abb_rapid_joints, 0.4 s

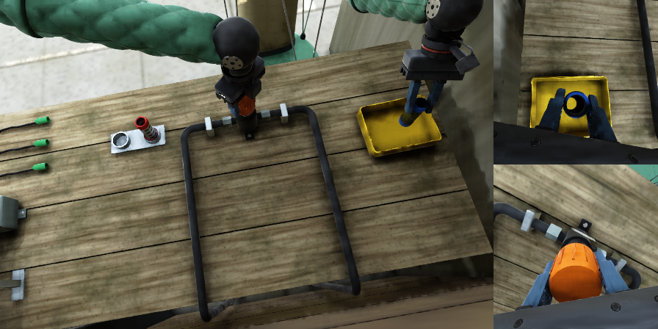R joints 70 55 -93 124 -112 80 -148, 589 -218 119, 0 -1 -100, -63 78 0, 52. L joints 8 -7 -2 122 1 -98 167, 704 158 137, 51 -13 -85, -25 -97 0, 31. Torso joints 843. Camera 980 -245 809, -32 0 -95, 20 98 -6
T_ROB_R: MoveAbsJ [69.6,55.0,-93.5,123.7,-111.7,80.4,-148.0], vmax, fine, tool0;
T_ROB_R: g_MoveTo 52.5;
T_ROB_L: MoveAbsJ [8.1,-6.6,-2.2,121.8,0.7,-98.4,167.3], vmax, fine, tool0;
T_ROB_L: g_MoveTo 30.6;
Set_torso [842.7];

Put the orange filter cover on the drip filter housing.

T_ROB_R: MoveAbsJ [68.5,54.5,-94.9,122.2,-112.9,77.9,-148.4], vmax, fine, tool0;
T_ROB_R: g_MoveTo 40.3;
T_ROB_L: MoveAbsJ [8.0,-6.6,-2.2,121.7,0.7,-98.3,167.3], vmax, fine, tool0;
T_ROB_L: g_MoveTo 20.0;
Set_torso [843.7];
